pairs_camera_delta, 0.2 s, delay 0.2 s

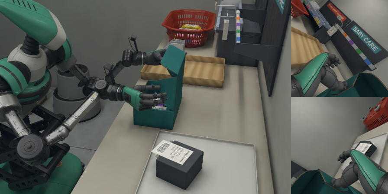R 54 -17 1146, 97 -13 21, 24 47 -85, 61, tips 14 7 124, 24 83 125, 6 83 125, -10 40 66, -21 39 60. L 131 -170 1412, 75 32 -58, -66 38 -64, 60, tips 15 -8 124, 21 -83 125, 4 -83 125, -12 -84 122, -27 -86 110. Base. Camera 1521, 0 -87 -50

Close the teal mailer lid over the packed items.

R: position x=+13 y=-8 z=+9 rotation rx=-0.5 ry=-15.9 rz=-9.0 grip=+1 thumb thumb_x=+1 thumb_y=-1 thumb_z=+0 index index_x=+0 index_y=+1 index_z=+0 ring ring_x=+0 ring_y=+0 ring_z=+0 little little_x=+0 little_y=-1 little_z=-1 | L: position x=+6 y=+5 z=-15 rotation rx=+0.4 ry=+15.8 rz=+9.1 grip=+2 thumb thumb_x=+1 thumb_y=+1 thumb_z=+0 index index_x=+0 index_y=-1 index_z=+0 middle middle_x=+0 middle_y=+0 middle_z=+0 ring ring_x=+0 ring_y=+0 ring_z=+0 little little_x=+0 little_y=+0 little_z=+0 | base forward=+0 left=+0 turn_left=+0.0
